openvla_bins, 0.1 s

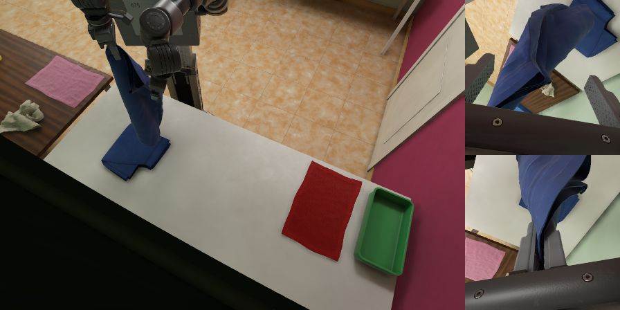R -397 -346 880, -1 45 89, 25 86 -44, 6. L -248 -249 856, -35 -1 94, -21 98 -7, 106. Base. Camera 1272, 1 -45 -89

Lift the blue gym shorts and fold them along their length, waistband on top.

128 127 128 128 123 118 12 125 125 128 130 128 132 245 128 128 128
